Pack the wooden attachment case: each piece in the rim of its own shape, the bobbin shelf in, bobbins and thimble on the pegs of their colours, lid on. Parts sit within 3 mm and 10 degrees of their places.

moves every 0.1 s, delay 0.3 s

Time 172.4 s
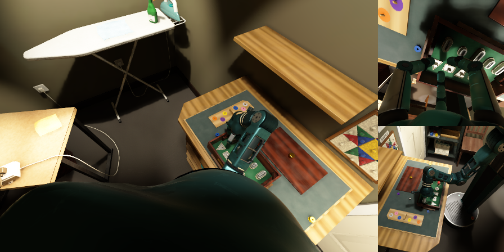C558 R551665342494600500538502408030t500476652i520512652m480512653e527637278

R514500558503514498500
R514501555503513498500
R512503547502511498500
R509506537502509498500
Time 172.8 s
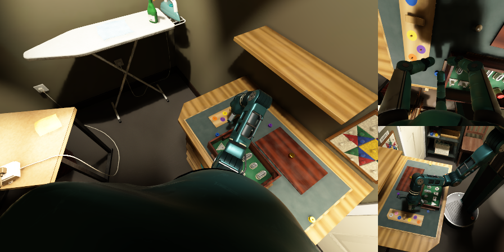C558 R557665368498600502519503402031t500476652i520512652m480512653e531627294

R506516523502506498500
R503526510502503498500
R501525503
R500517501
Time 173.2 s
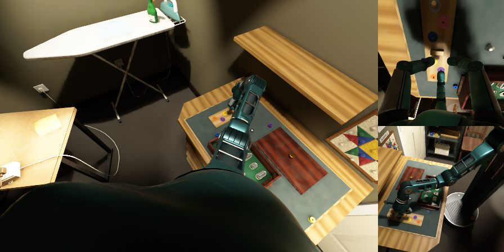C558 R562666388500600504503504400031t500476652i520512652m480512653e534613308

R501509500
hold
hold
hold
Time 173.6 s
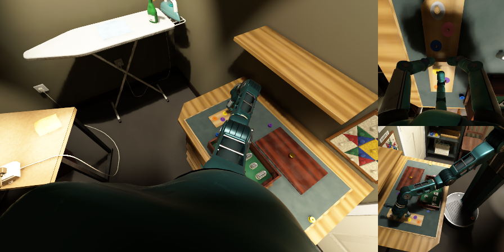C558 R563675391502600506500506400031t500476652i520512652m480512653e534609311

hold
R499503499
R498507499500500501500
R498510500
R500510501
